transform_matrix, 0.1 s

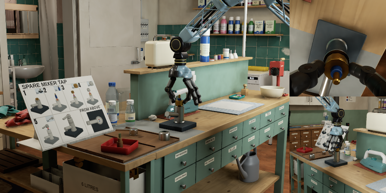R 731 247 145, 0 0 -100, -95 -32 0, 35, tips 0 -33 175, 30 95 176, 0 26 178, -30 95 176. Camera -390 1740 482, 66 -73 -17, -74 -67 0
matrix: 0.322 -0.947 -0.003 0.731 -0.947 -0.322 -0.003 0.247 0.002 0.004 -1.000 0.145; gripper: 0.035; thumb: 0.000 -0.033 0.175; index: 0.030 0.095 0.176; middle: 0.000 0.026 0.178; ring: -0.030 0.095 0.176

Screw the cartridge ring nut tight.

matrix: 0.355 -0.935 -0.003 0.730 -0.935 -0.355 -0.004 0.247 0.002 0.004 -1.000 0.144; gripper: 0.022; thumb: 0.000 -0.034 0.175; middle: 0.000 0.027 0.178
